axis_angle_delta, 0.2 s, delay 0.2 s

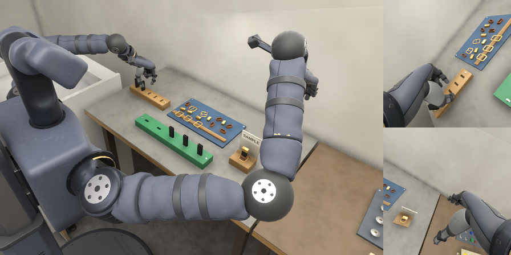R 579 -320 334, 0 0 -100, 100 0 0, 96, tips 15 -12 123, 21 106 124, 4 106 125, -13 107 122, -28 104 102. L 528 284 113, -1 0 -100, -97 23 1, 17, tips 15 -24 124, 15 -69 126, 6 -43 74, -10 -40 66, -21 -40 59. Base. Camera -74 -611 802, 53 54 -66, 73 -68 3

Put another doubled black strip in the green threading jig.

right position: 0.0 0.0 0.0
left position: 2.1 7.0 -0.7; rotation: 0.02 -0.02 1.00 19.3; thumb: 0.0 0.0 0.0; index: 0.0 0.0 0.0; middle: 0.0 -0.1 0.0; ring: 0.0 0.0 0.0; little: 0.0 0.0 0.0
base: 0.0 0.0 0.0
